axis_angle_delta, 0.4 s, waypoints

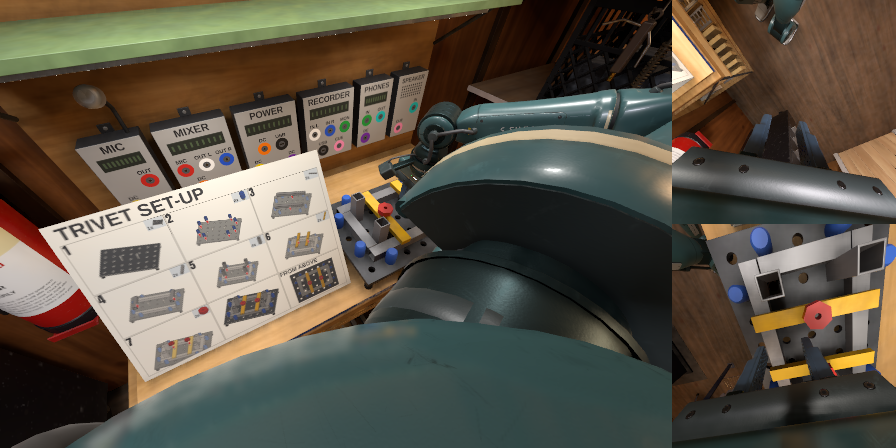R 230 -488 123, 2 0 -100, 94 -34 2, 48. L 271 309 218, 1 -1 -100, -45 89 -1, 36. Base. Head -49 48. Camera 81 -59 550, 44 -50 -74, -75 -66 0

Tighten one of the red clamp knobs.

right position: 4.2 0.8 1.0; rotation: -0.51 0.86 0.07 0.5; gripper: 4.9
left position: 0.0 0.0 0.0
base: 0.0 0.0 0.0
